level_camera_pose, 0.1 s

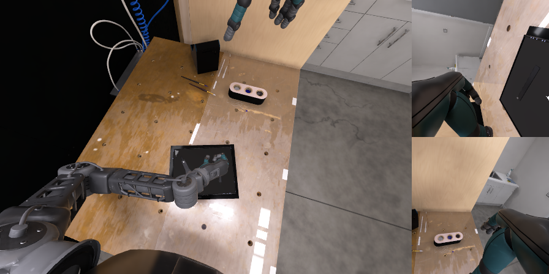R 92 200 311, -10 99 8, 83 4 55, 96, tips 15 -12 123, 21 106 124, 4 106 125, -13 107 122. L 40 627 154, -2 68 73, -100 0 -4, 30, tips 15 -16 124, 15 -78 125, 6 -44 74, -10 -40 66. Camera 759, 0 93 36, 100 0 0
R523550328490599508583504555096t500500500i500500500m500500500r500500500 L510657288498568573400500496030t500500500i500500500m500500500r500500500

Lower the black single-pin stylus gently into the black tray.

done
